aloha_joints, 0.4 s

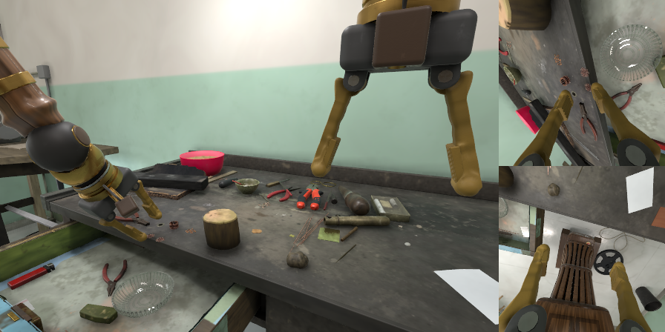R joints 110 5 80 87 110 83 -100, 427 50 199, 0 0 -100, 0 -100 0, 100. L joints 137 48 -9 112 -7 14 -133, 468 452 33, 58 -1 -81, -81 1 -58, 33. Torso joints 285. Camera 168 46 260, 84 48 -24, 49 -87 -1
[2.395, 0.846, -0.166, 1.948, -0.114, 0.249, -2.328, 0.33, 1.920, 0.083, 1.398, 1.520, 1.912, 1.452, -1.753, 1.00, 0.285]

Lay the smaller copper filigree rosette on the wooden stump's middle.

[2.289, 1.038, -0.060, 1.950, -0.265, 0.404, -2.369, 0.13, 1.920, 0.083, 1.398, 1.520, 1.912, 1.452, -1.754, 1.00, 0.285]
